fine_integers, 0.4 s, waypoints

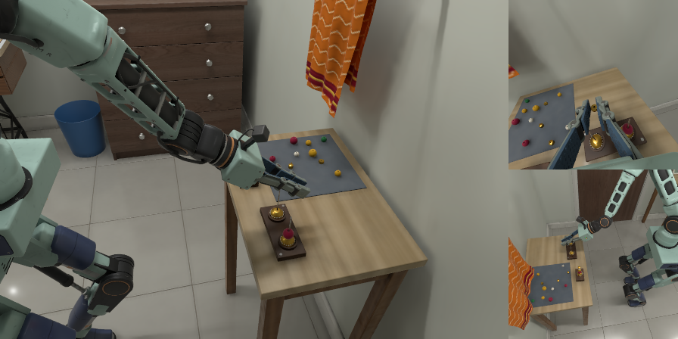R 633 -12 122, 83 3 -56, 5 -100 1, 15. Base. Camera 441 -561 653, 13 75 -65, 99 -13 5
63277,-1169,12207,-27646,-754,-14691,1489,0,0,0

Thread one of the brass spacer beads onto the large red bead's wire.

60413,-7091,14491,-28033,356,-14748,1022,21,-7,0
